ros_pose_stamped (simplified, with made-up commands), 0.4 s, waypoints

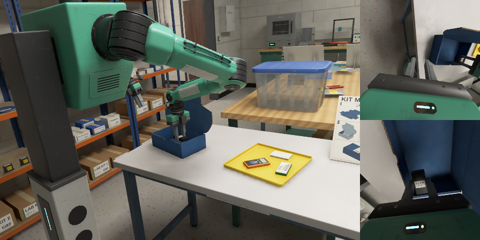R 480 -16 88, 0 -1 -100, 99 -14 0, 32. L 543 322 197, 13 -36 -92, -14 -93 34, 26. Base. Camera -438 -880 590, 70 65 -31, 65 -75 -9
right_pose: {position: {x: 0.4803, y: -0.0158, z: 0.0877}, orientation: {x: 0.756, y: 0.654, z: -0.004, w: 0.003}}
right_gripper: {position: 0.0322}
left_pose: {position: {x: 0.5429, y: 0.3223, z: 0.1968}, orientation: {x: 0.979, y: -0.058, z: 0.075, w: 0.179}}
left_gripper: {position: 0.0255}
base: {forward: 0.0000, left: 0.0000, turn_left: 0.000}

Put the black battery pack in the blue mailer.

right_pose: {position: {x: 0.4801, y: -0.0172, z: 0.0268}, orientation: {x: 0.756, y: 0.654, z: -0.003, w: 0.003}}
right_gripper: {position: 0.0225}
left_pose: {position: {x: 0.5430, y: 0.3222, z: 0.1969}, orientation: {x: 0.979, y: -0.058, z: 0.075, w: 0.179}}
